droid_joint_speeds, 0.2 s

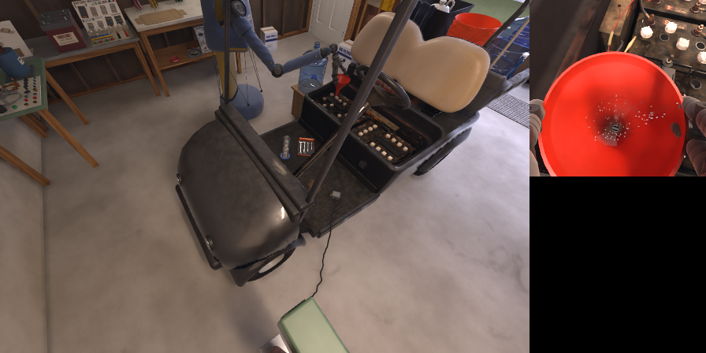R joints 43 15 -25 77 20 -91 122, 1062 -324 697, 46 -34 -82, -60 -80 0, 146, tips 0 -92 176, 15 78 179, -15 74 180. Torso joints 515. Base. Camera 685 -2346 1822, -10 58 -81, 99 16 0

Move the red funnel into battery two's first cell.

[-0.02, -0.01, 0.00, -0.02, 0.01, 0.04, 0.00, 0.14, 0.000, 0.000, 0.000, 0.000, 0.000, 0.000, 0.000, 0.000, 0.000, 0.000, 0.000, 0.000, 0.00]
